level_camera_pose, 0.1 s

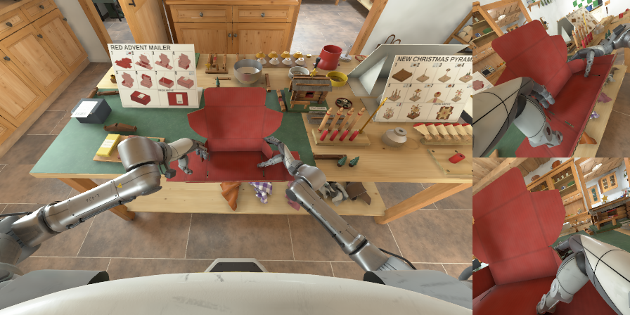R 109 631 477, -84 46 29, 18 -27 95, 98, tips 9 -5 134, 24 109 135, 6 109 135, -12 109 132. L -143 558 372, 18 98 6, -52 14 -84, 59, tips 12 -13 134, 25 -89 136, 6 -89 136, -11 -89 131. Base. Head 0 54. Camera 1427, 0 81 58, 100 0 0
R527658369416546529518473595098t500500500i500500500m500500500r500500500 L464639343518598506448514416059t500500500i500500500m500500500r500500500 B500500500 E500500

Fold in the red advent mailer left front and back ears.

R527660369417547530517470594103t499490497i500499500 L462639342519598508463514408059m500501500r500501500
